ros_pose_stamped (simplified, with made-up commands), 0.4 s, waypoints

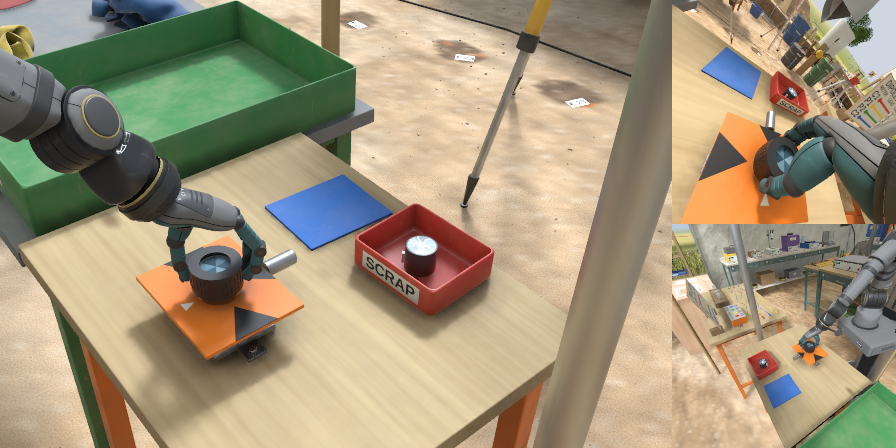R 465 96 74, -1 1 -100, 97 -22 -1, 51, tips 12 8 104, 18 71 105, 3 72 105. Base. Camera 332 -520 616, 32 72 -61, 92 -40 1
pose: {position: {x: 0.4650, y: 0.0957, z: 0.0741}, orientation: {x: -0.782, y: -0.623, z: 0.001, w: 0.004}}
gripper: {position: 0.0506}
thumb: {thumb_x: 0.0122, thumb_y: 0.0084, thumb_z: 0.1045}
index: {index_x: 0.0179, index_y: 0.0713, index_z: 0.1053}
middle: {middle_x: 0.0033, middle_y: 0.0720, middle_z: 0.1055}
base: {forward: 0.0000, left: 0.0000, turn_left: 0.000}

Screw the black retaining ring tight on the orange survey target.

pose: {position: {x: 0.4679, y: 0.0945, z: 0.0749}, orientation: {x: -0.978, y: -0.207, z: -0.003, w: -0.001}}
gripper: {position: 0.0342}
thumb: {thumb_x: 0.0157, thumb_y: 0.0438, thumb_z: 0.0945}
index: {index_x: 0.0170, index_y: 0.0496, index_z: 0.1014}
middle: {middle_x: 0.0034, middle_y: 0.0572, middle_z: 0.1023}
base: {forward: -0.0001, left: 0.0001, turn_left: 0.000}
